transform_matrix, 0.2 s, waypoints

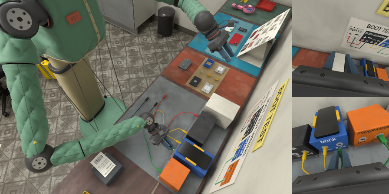R 756 -156 58, 77 -7 -63, -9 -100 0, 13. L 825 237 439, 80 -6 -59, -8 -100 0, 32. Base. Camera 828 -511 1058, -30 47 -83, 85 52 -1
right matrix: 0.627 -0.088 0.774 0.756 -0.055 -0.996 -0.069 -0.156 0.777 0.000 -0.630 0.058; gripper: 0.013
left matrix: 0.589 -0.081 0.804 0.825 -0.050 -0.997 -0.065 0.237 0.807 -0.002 -0.591 0.439; gripper: 0.032
base: 0.000 0.000 0.000

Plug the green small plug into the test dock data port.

right matrix: 0.625 -0.084 0.776 0.763 -0.054 -0.996 -0.064 -0.157 0.779 -0.002 -0.628 0.058; gripper: 0.000
left matrix: 0.589 -0.081 0.804 0.825 -0.051 -0.997 -0.064 0.237 0.807 -0.003 -0.591 0.439
